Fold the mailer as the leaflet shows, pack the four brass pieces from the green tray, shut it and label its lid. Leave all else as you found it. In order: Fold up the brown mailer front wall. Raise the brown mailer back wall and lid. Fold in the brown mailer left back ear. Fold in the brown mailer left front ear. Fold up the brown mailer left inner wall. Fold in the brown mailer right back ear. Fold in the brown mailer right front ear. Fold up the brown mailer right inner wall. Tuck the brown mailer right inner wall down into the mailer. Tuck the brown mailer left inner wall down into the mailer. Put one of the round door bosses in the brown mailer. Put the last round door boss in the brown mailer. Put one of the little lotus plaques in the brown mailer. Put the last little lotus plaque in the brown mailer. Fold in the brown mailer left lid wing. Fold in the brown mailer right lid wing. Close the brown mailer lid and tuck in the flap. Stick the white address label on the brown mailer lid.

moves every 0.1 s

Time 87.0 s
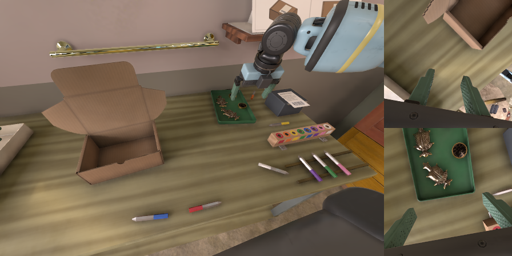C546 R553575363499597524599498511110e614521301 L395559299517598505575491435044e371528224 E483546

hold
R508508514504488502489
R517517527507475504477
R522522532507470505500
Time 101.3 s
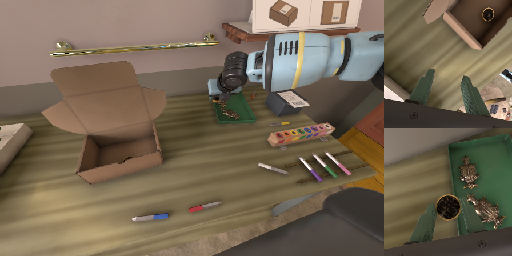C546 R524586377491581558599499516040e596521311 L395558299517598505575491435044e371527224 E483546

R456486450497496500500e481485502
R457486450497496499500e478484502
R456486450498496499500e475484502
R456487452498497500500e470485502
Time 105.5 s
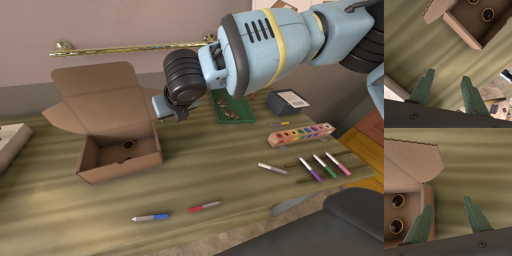C546 R488577337474584547587500548054e577511312 L395558299517598505575491435044e371527224 E483546

R553505522502494500503e558510491
R550509525501494500500e553514489
R548511528501494501504e548517487
R546511529501495501500e543517486
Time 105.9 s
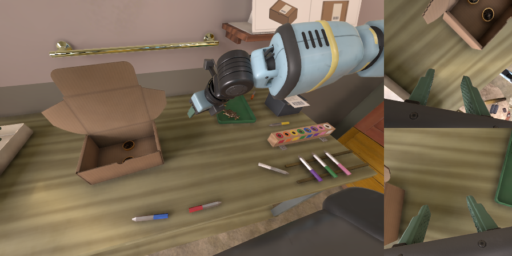C546 R509580348468583546583500556061e600517308 L395558299517598505575491435044e371527224 E483546

R547511529501495500503e539518485
R546511528501495500500e535517484
R547513528501495500503e533523484
R547512528501494500500e528523485
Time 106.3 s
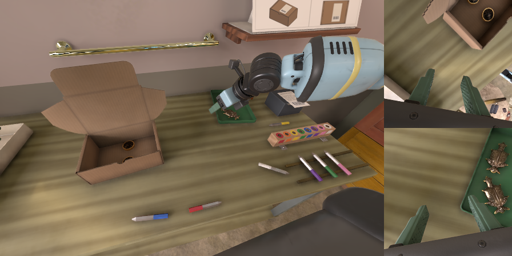C546 R528585360464582544578500563067e616525301 L395558299517598505575491435044e371527224 E483546

R547511529501494500503
R546511529502494501500
R543511526502495501500
R528507516501497500500
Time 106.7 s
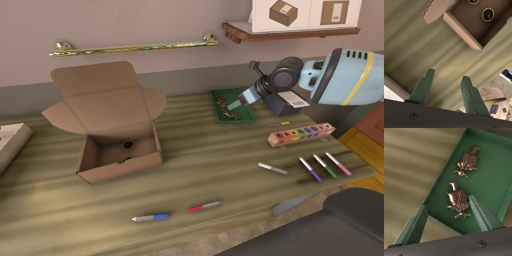C546 R548590372459581542572500569070e625533296 L395558299517598505575491435044e371527224 E483546

hold
hold
hold
R500500500
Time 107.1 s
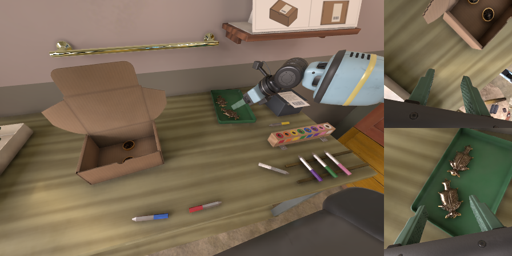C546 R550590374459581542572500570070e625533295 L395558299517598505575491435044e371527224 E483546

hold
R496506504500500500495
R490517510
R487525513500500500497e484503515
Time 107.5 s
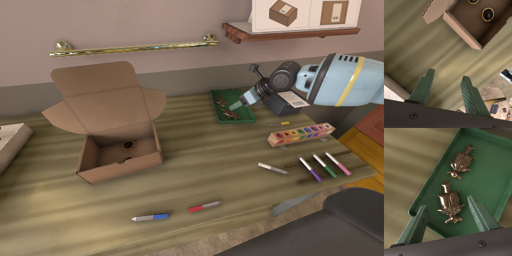C546 R547595377459581542572500570063e623534297 L395558299517598505575491435044e371527224 E483546

R489525511
R493520507
R496517504
R498515503
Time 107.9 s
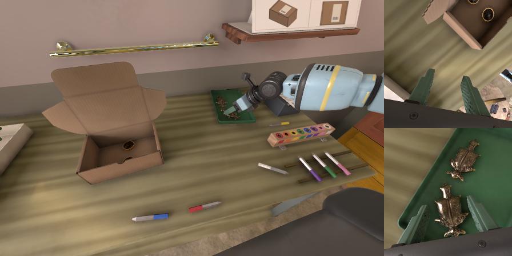C546 R544603379459581542572500570063e618537302 L395559299517598505575491435044e371527224 E483546

R499514501
R500510500
hold
R501502499500500499463
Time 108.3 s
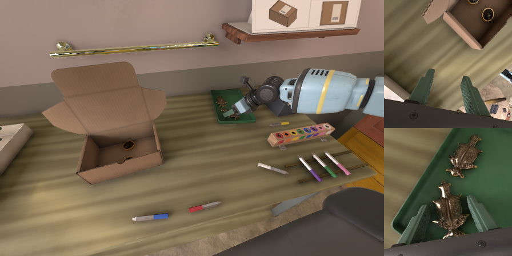C546 R544606380459581542572500570063e617538303 L395559299517598505575491435044e371527224 E483546

hold
hold
R501503500
hold
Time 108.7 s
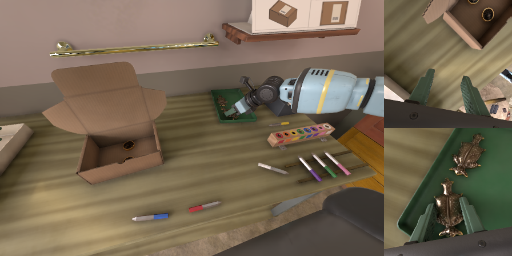C546 R544606380459581543572500570039e617538303 L395559299517598505575491435044e371527224 E483546

hold
hold
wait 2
Re502508499
Re503514498
